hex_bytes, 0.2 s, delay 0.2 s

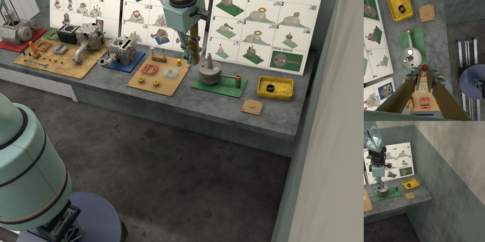R -14 746 1009, 8 99 8, -63 12 -77, 16. Camera 906, -5 73 68, 100 7 0

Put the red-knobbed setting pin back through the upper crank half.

7EB7B87E78129077A3FFF
